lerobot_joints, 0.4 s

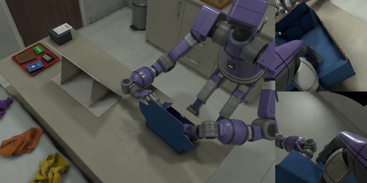R joints 61 19 -7 61 123 -93 -87, 526 -101 114, 1 91 -41, 0 41 91, 64, tips 15 -11 123, 22 65 128, 3 72 129, -14 65 124. L joints 73 31 -43 92 73 -84 -46, 506 95 22, 1 10 -99, -6 99 10, 71, tips 15 -4 125, 21 -89 125, 4 -90 125, -12 -90 122. Torso joints 389. Base. Camera 1121 340 1121, -45 -45 -77, -73 69 3
{"right_j1.pos": 61.1, "right_j2.pos": 19.3, "right_j3.pos": -6.5, "right_j4.pos": 60.9, "right_j5.pos": 123.0, "right_j6.pos": -93.0, "right_j7.pos": -87.3, "right_grip.pos": 67, "right_thumb_x.pos": 15.2, "right_thumb_y.pos": -10.6, "right_thumb_z.pos": 123.4, "right_index_x.pos": 21.8, "right_index_y.pos": 64.7, "right_index_z.pos": 127.6, "right_middle_x.pos": 3.3, "right_middle_y.pos": 71.9, "right_middle_z.pos": 128.8, "right_ring_x.pos": -14.2, "right_ring_y.pos": 65.1, "right_ring_z.pos": 123.6, "left_j1.pos": 73.2, "left_j2.pos": 31.5, "left_j3.pos": -43.0, "left_j4.pos": 92.2, "left_j5.pos": 73.2, "left_j6.pos": -83.8, "left_j7.pos": -46.4, "left_grip.pos": 74, "left_thumb_x.pos": 15.3, "left_thumb_y.pos": -3.9, "left_thumb_z.pos": 124.5, "left_index_x.pos": 21.2, "left_index_y.pos": -89.4, "left_index_z.pos": 125.2, "left_middle_x.pos": 4.1, "left_middle_y.pos": -89.8, "left_middle_z.pos": 125.3, "left_ring_x.pos": -12.4, "left_ring_y.pos": -89.7, "left_ring_z.pos": 121.9, "t1.pos": 388.7, "forward.pos": 0.0, "left.pos": 0.0, "turn_left.pos": 0.0}

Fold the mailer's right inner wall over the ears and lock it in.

{"right_j1.pos": 62.0, "right_j2.pos": 23.3, "right_j3.pos": -12.9, "right_j4.pos": 69.7, "right_j5.pos": 116.2, "right_j6.pos": -86.6, "right_j7.pos": -81.1, "right_grip.pos": 56, "right_thumb_x.pos": 16.1, "right_thumb_y.pos": -8.6, "right_thumb_z.pos": 123.8, "right_index_x.pos": 21.5, "right_index_y.pos": 56.2, "right_index_z.pos": 126.1, "right_middle_x.pos": 3.2, "right_middle_y.pos": 63.7, "right_middle_z.pos": 127.6, "right_ring_x.pos": -12.5, "right_ring_y.pos": 55.6, "right_ring_z.pos": 121.3, "left_j1.pos": 73.3, "left_j2.pos": 31.1, "left_j3.pos": -44.2, "left_j4.pos": 91.1, "left_j5.pos": 72.0, "left_j6.pos": -84.3, "left_j7.pos": -46.4, "left_grip.pos": 75, "left_thumb_x.pos": 15.2, "left_thumb_y.pos": -4.1, "left_thumb_z.pos": 124.6, "left_index_x.pos": 21.3, "left_index_y.pos": -88.0, "left_index_z.pos": 125.2, "left_middle_x.pos": 3.9, "left_middle_y.pos": -95.0, "left_middle_z.pos": 127.2, "left_ring_x.pos": -12.4, "left_ring_y.pos": -89.9, "left_ring_z.pos": 121.9, "t1.pos": 388.3, "forward.pos": 0.0, "left.pos": 0.1, "turn_left.pos": 0.0}
